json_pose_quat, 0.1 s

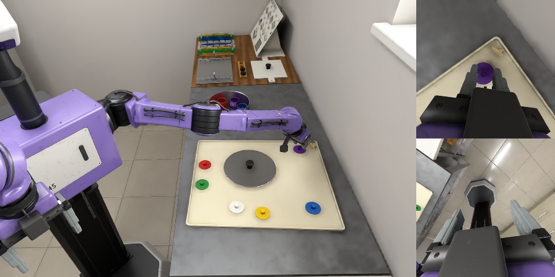R 401 -137 369, 0 0 -100, 0 -100 0, 94. L 479 770 49, 7 52 -85, 99 -13 0, 32. Base. Camera 840 -132 857, -54 54 -64, 74 67 -6
{"right": {"position": [0.401, -0.137, 0.369], "rotation": [0.000, -1.000, 0.000, 0.000], "gripper": 0.094}, "left": {"position": [0.479, 0.770, 0.049], "rotation": [0.181, -0.723, -0.633, -0.207], "gripper": 0.032}, "base": [0.000, 0.000, 0.000]}

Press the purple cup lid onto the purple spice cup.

{"left": {"position": [0.479, 0.772, 0.034]}}
